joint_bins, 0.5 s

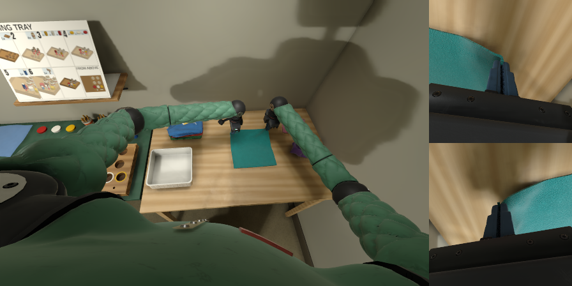R joints 36 22 -45 78 37 -89 -76, 840 -158 859, 6 1 -100, -94 -34 -6, 3. L joints 52 26 -79 86 52 -79 -10, 766 49 858, 6 2 -100, 94 34 6, 3. Torso joints 932. Base. Camera 136 16 1677, 53 13 -84, 23 -97 0

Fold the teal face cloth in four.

107 149 134 175 124 132 143 0 127 135 120 164 103 118 157 0 128 128 128 128
